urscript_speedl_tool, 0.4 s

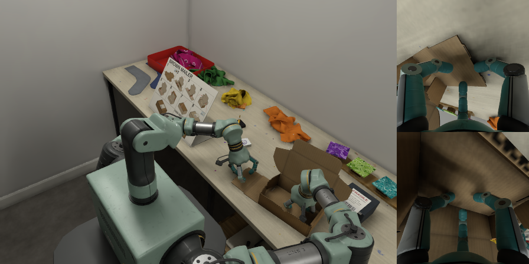R 421 962 739, 9 94 33, -73 -16 67, 39, tips 0 -26 147, 23 18 147, -23 13 146. L 231 969 887, 33 92 -21, -67 38 63, 42, tips 0 31 133, 25 -14 132, -25 -14 132. Base. Camera 984, 2 63 77, 100 -3 0

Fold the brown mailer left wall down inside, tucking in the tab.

speedl(in_tool([0.000, 0.001, 0.000, 0.00, 0.00, 0.00]), a=5) # right
rq_move(176) # right
set_thumb([0.000, 0.000, 0.000]) # right
set_index([0.000, 0.000, 0.000]) # right
set_middle([0.000, 0.000, 0.000]) # right
speedl(in_tool([-0.002, -0.012, -0.036, 0.52, 0.01, -0.02]), a=5) # left
rq_move(187) # left
set_thumb([0.000, -0.005, 0.001]) # left
set_index([0.000, 0.000, 0.000]) # left
set_middle([0.000, 0.000, 0.000]) # left
set_base([0.000, 0.000, 0.000])
